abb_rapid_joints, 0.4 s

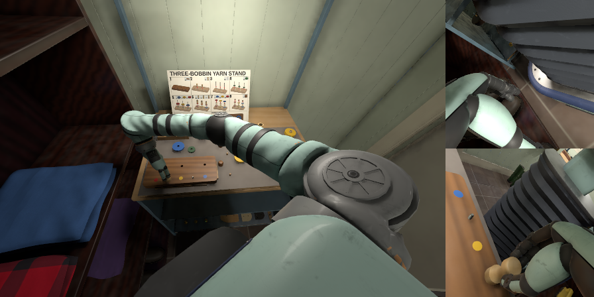R joints 72 17 -66 53 149 -135 -78, 446 -52 914, 0 0 -100, -100 2 0, 21, tips 12 22 105, 17 57 105, 3 54 106. L joints -16 15 -32 43 -36 3 38, 39 247 466, -25 13 -96, -85 44 28, 81, tips 13 10 103, 18 -89 104, 3 -90 105. Torso joints 310. Base. Head -36 48. Camera 87 -45 1434, 50 -39 -77, -58 -81 4
T_ROB_R: MoveAbsJ [72.5,17.0,-66.0,52.9,149.4,-135.4,-78.0], vmax, fine, tool0;
T_ROB_R: g_MoveTo 20.8;
T_ROB_R: Set_thumb [12.3,22.1,104.7];
T_ROB_R: Set_index [17.4,56.6,105.2];
T_ROB_R: Set_middle [3.0,54.4,105.6];
T_ROB_L: MoveAbsJ [-16.2,14.6,-32.1,42.9,-35.7,2.7,37.8], vmax, fine, tool0;
T_ROB_L: g_MoveTo 80.6;
T_ROB_L: Set_thumb [12.7,10.4,103.3];
T_ROB_L: Set_index [17.8,-89.0,104.3];
T_ROB_L: Set_middle [3.4,-89.5,105.2];
Set_torso [310.3];
Set_base [0.0,0.0,0.0];
Set_head [-35.6,47.9];

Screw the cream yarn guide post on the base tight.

T_ROB_R: MoveAbsJ [68.4,22.5,-62.0,59.5,143.6,-120.9,-68.2], vmax, fine, tool0;
T_ROB_R: g_MoveTo 2.3;
T_ROB_R: Set_thumb [15.5,49.2,93.5];
T_ROB_R: Set_index [16.6,39.9,99.3];
T_ROB_R: Set_middle [4.0,45.9,101.6];
T_ROB_L: Set_thumb [12.7,10.3,103.3];
Set_base [0.0,-0.1,0.0];
